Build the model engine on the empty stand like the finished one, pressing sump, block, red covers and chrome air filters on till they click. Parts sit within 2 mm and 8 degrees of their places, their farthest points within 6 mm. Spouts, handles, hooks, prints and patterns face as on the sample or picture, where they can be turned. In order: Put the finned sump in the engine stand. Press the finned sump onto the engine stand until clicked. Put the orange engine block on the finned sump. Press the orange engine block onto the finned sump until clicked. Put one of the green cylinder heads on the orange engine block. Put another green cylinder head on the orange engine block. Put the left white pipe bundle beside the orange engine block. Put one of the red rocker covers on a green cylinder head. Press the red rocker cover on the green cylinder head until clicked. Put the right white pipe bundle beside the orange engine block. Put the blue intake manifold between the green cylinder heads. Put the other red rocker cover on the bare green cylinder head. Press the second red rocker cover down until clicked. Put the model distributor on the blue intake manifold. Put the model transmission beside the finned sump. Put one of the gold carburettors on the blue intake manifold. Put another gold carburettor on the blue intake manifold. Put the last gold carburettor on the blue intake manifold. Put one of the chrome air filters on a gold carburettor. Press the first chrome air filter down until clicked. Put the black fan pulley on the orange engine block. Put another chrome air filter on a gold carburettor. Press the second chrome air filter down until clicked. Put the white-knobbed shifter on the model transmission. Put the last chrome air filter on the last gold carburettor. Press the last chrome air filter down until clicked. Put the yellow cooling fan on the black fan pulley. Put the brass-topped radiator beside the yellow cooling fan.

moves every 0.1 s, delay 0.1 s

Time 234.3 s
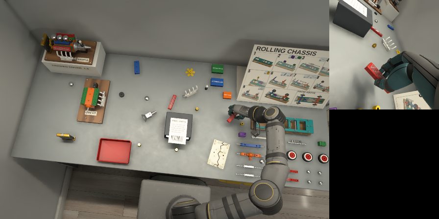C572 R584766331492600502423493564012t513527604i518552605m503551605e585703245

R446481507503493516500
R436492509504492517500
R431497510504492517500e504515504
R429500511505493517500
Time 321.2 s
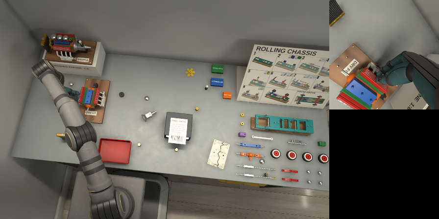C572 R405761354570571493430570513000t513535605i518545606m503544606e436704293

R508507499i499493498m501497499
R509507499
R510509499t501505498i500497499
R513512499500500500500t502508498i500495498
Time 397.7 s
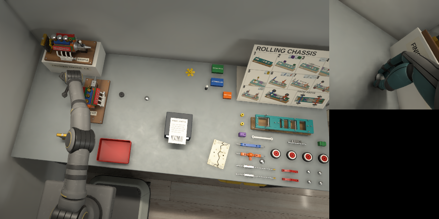C572 R388783377500600500423500564017t513524606i518553606m503553606e432713291

Rt501515496i500492498m500498498
Rt501515496i500492498m500496498
hold
Rt501513496
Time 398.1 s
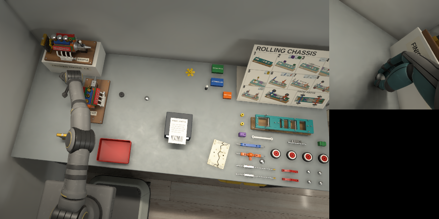C572 R388783377500600500423500564015t513525605i518552606m503554605e432713291

Ri499492497
R500496500
R500490500
R502478499
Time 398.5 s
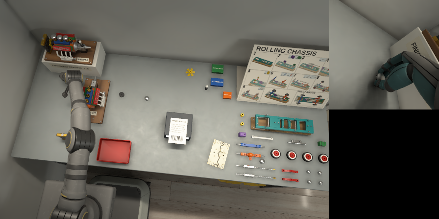C572 R388783377500600500423500564015t512526605i518552605m503554605e432713291

R506465496500499501500
R515456491
R526452484500498500500
R538454477500497500500
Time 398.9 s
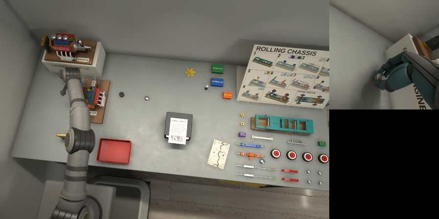C572 R389774376500600500423500563015t512525605i518552605m503554605e434708289

R547458471500497500500
R553462468500497500500e543465467
R555464467500497500500
R551470469500497499500
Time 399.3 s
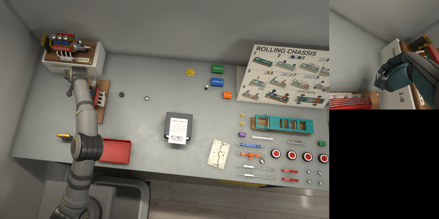C572 R402760368500600501421500561015t512525605i518552605m503554605e446694281

R543480474500497500500
R530491481
R518500489t502513496
R509503495
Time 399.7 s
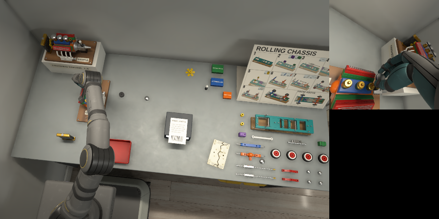C572 R417752359500600501419499559015t512525605i518552605m503554605e456688271

hold
hold
hold
R500500500
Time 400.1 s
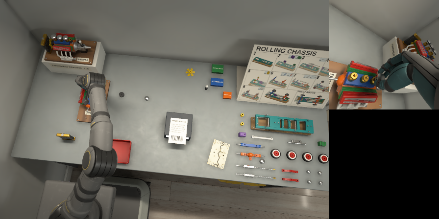C572 R419753358500600501419500559015t513526605i518552605m503554605e457687270

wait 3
R500501500501500499500
R500503500
R501504499
R501505500
R501505500
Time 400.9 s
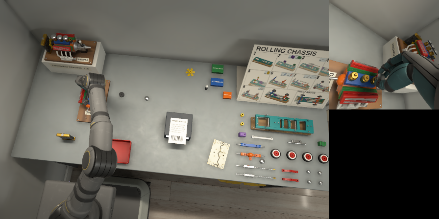C572 R419754358501600502419500559015t513526605i518552605m503554605e457687270

R500504500
R500504500
hold
hold
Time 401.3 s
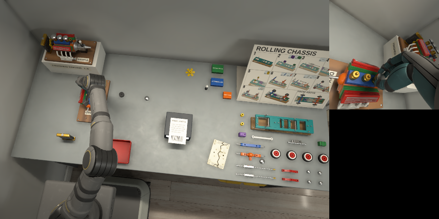C572 R419756358501600502419500559015t513526605i518552605m503554605e458688270

hold
Rt502509498i499493499
R500499500t501503499i500498499m500499499
Rt500499500i500501500m500501500
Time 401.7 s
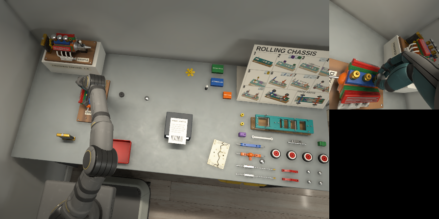C572 R419756358501600502419500559015t513526605i518552605m503553605e458688270

R500498500t500499500m500502500
R500494500t500499500i500502500m500502500
R500489500t500498500i500502500m500503500
R500485500t500494500i500506500m500505500
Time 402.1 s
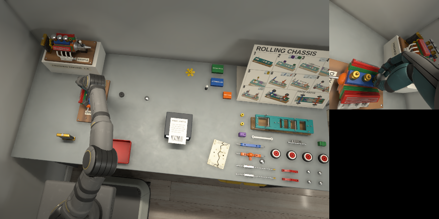C572 R419755358501600502419500559019t513523605i518554606m503555605e457688270

R501484500t500495500
R501488500
hold
R500497500i499501500
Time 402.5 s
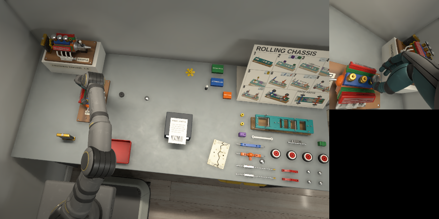C572 R419751358501600502419500559029t513519605i518559606m503560605e457686269

hold
hold
hold
Rt500506500i500494500m501495500
R500500501
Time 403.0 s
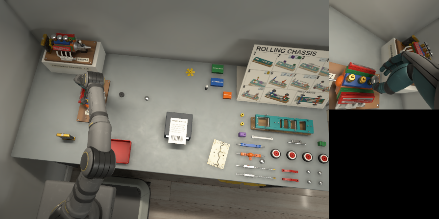C572 R419750358501600502419500559030t513518605i517560606m503560605e457686269

R500501501499500501500t500506500i500494500m500495500
Rt500505500i500494500m500495500
R500501501t500505500i500494500m500495500
Rt500505500i500494500m500495500
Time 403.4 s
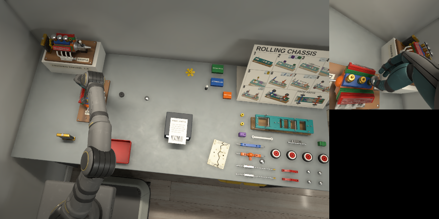C572 R419750358500600501419500559017t513525605i517553606m503555605e457686270

R500501501499500500500t500506500i500493500m500495500
Rt500506500i500493500m500495500
R500504501t500506499i500494499m500495500
R500507500t500506500m500495500
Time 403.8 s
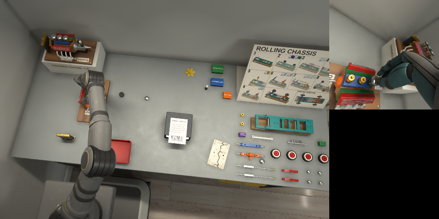C572 R419751358500600500419500559006t513530605i518547606m503549605e456687270

R500510500m500495500
R500511500t500504499i500496499m500499500
R501512500t501510496i499493497m500498498
R501515500t501513495i499491497m500497498
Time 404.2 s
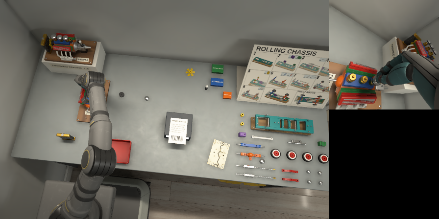C572 R419753358500600500419500559000t513534605i518544606m503544605e457688271

R500515500t501515494i499489495m500496498
R500515501t501512496i499490497m500498500
R500515501t501508497i500492497m500500501
hold
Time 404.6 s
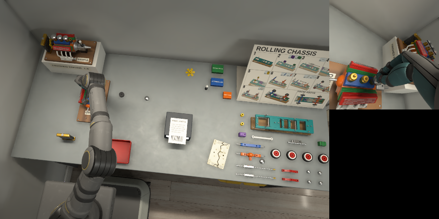C572 R419753358500600501419499559000t512535605i518542606m503541604e457688271

R501514501
R500512501t501509497i499495498
R500508501
R500503501
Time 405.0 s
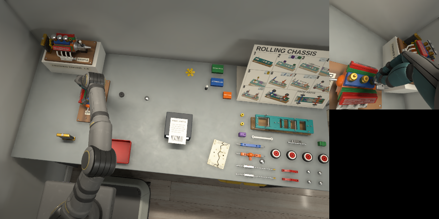C572 R419753358501600501419500559000t512535604i519541605m503541604e457688271

R500496501t502512496i498493497m500499500
R500489501t502513495
R500485501t502514495i499492497m500498499
R501484500t502514495i499491496
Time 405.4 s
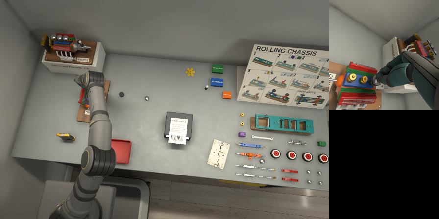C572 R419753358500600500419500559000t512536604i518542605m503542604e456688271

R501490500
Rt502510496i498492497
Rt503512496i499491497
hold
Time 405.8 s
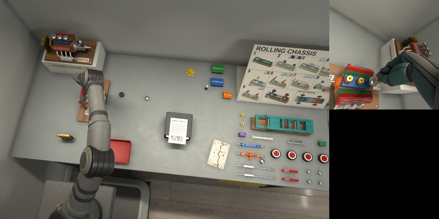C572 R419749358500600500419500559000t511538604i517542605m503542605e456686270

Rt503509496i500492497m501498499
Rt502505498i499496498m501500500
Rt501501499i499498499m500501500
Rt501503499i500498499
Ri500497499m500499500
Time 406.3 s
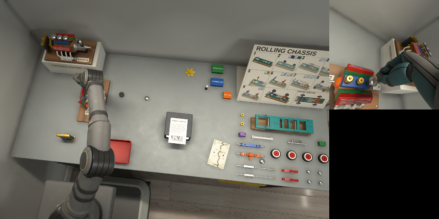C572 R419749358500600500419500559000t512536604i518543606m503543605e456686270

B501496500
B502486500
B504473500
B505461500
B507450499
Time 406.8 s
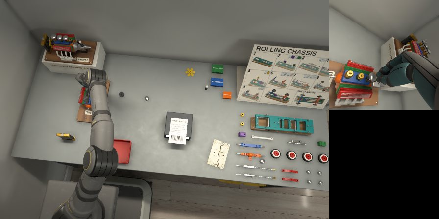C572 R423749359501600500419500559000t512536604i518543606m504543605e461686270

Ri500497499 B508442499
B509436499
B509433500
B509431500
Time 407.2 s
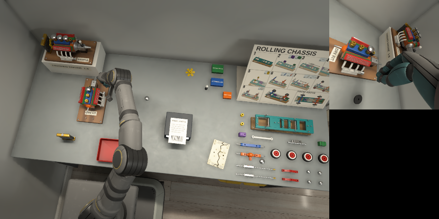C572 R447749359500600500419500559000t512536604i519543606m504543605e484686271

B509434499
B508439499
B507446499
B506455500
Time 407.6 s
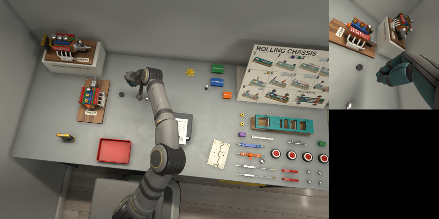C572 R471749360500600500419500559000t512536604i519543606m504543605e511686272

Rt500503498 B505467500
B503480500
hold
hold
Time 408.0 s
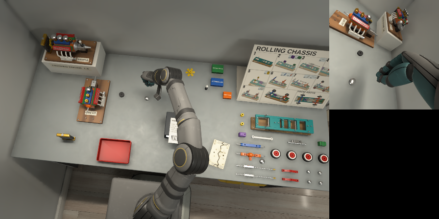C572 R489749361500600500419500559000t512536604i519543606m504543605e526686272

hold
hold
hold
R496502500500498500500t501503500i500499500m500501500
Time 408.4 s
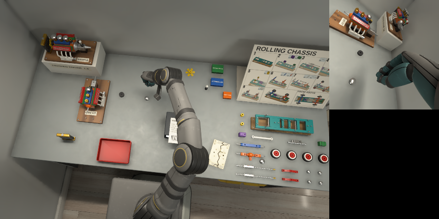C572 R489749361500600500419500559000t512536604i519542606m504542605e526686272

R489506500500496500500t500493501i500507501m500509501
R476515501500491500500t500480501i500520501m500519501
R465523502500487500500t500473500i500526500m500521500
R455531503500484500500i499523499m500519499
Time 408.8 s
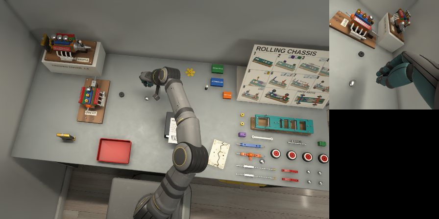C572 R487750361500600500418500557000t512534604i519545606m504547605e525687274

R449536503500482500500i499513498m500512499
R446539503500481500500t501495500i499504499
R446539503500480500500
R449539502500481501500
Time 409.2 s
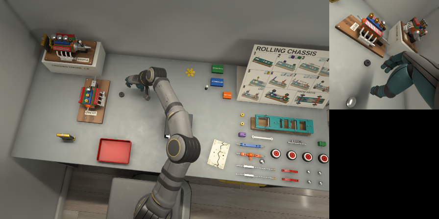C572 R471761362500600500408500539048t512509604i518570606m504569605e520696282

R455536502500484501500
R466530501500488500500
R478522501501492500500
R489513500
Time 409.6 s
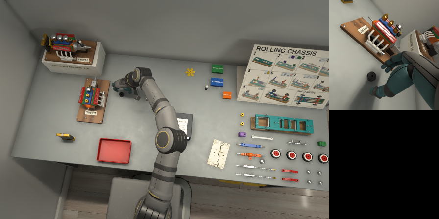C572 R455773362500600499402500521049t513508605i518570606m504570605e511707290

hold
hold
hold
hold
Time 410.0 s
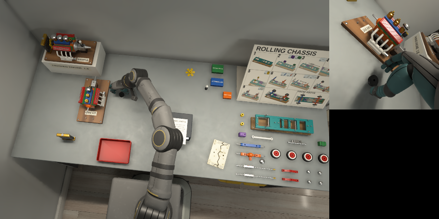C572 R452777363500600500401500517049t513508605i518570606m504570605e508710291

R501507500t500507500i500496500m500495501
R501515500
R501519500i500496500m500495500
R500516500t500505500i500495500m500494500
R500510500t500504500i500494500m500494500
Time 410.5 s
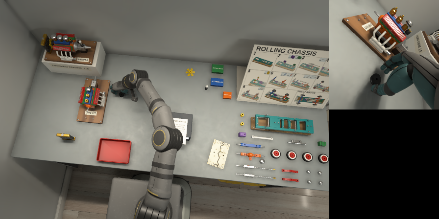C572 R453780363500600500401500517039t513514605i518566606m504565606e508711292

Rt500504500i500494500m500495500
Rt500504500i500493500m500494500
Rt500504500i500493500m500494500
Rt500504500i500493500m500494500
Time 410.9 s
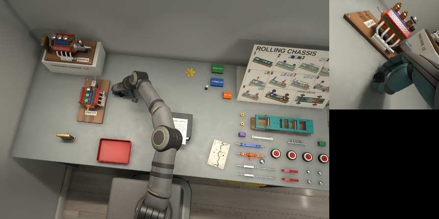C572 R452783363500600500401500517028t513519605i518559606m504559606e508713292

Rt500505500i500493500m500494500
Rt500500499i500498500m500494500
Rt500505499i500496499m500499499
Rt501510497i500494497m500498498
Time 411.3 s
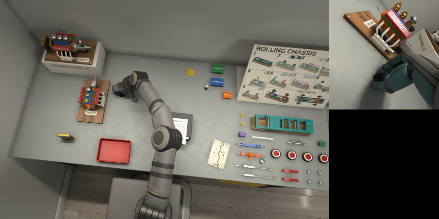C572 R452783363500600500401500517021t513520605i518554606m504553606e508713292

Rt501516496i499491497m500498498
Rm500497498
Rt501512498i499493498
Rt501509498i500494498
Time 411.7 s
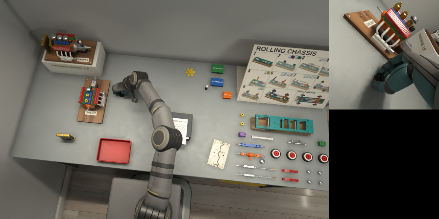C572 R453783363500600500401500517019t513522604i518553606m504554605e508713292

hold
R501496500m500497499
R501491499501500500500
R501480499504499499500
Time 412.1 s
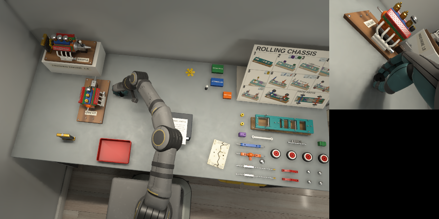C572 R453783363500600500401500517020t513521604i518553605m503554605e508713292

R500468498509497498500
R500456498515495497500
R500448497520494497500
R499447495523493496500
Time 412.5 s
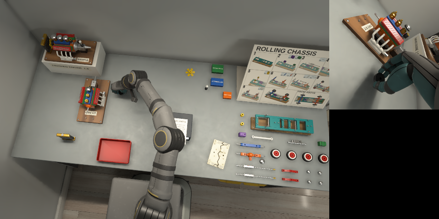C572 R452774363501600508401500515020t513521604i518553605m503554605e510706290

R497450493524493496500
R492461489524493495500
R487474484524494495500
R481486478524494494500
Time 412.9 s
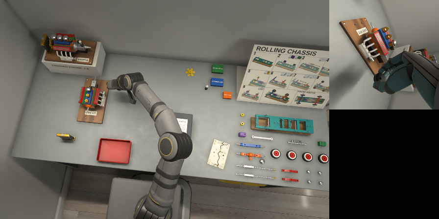C572 R452758362504594534400502507020t513521604i518553605m503554605e515692282

R477494474524494493500
R474499472524495491500
R472502471523495490500
R473503471522495489500t501511497i499492498m500496499
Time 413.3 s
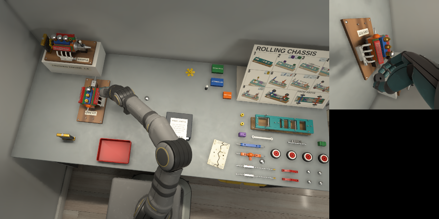C572 R445755355508581558400508502020t513521604i518553605m503554605e511680274

R474502473521495490500t501513497
R475500474521495490500i499491498
R474498474521496488500e437485462
R473497474521496486500i500491497e444492464
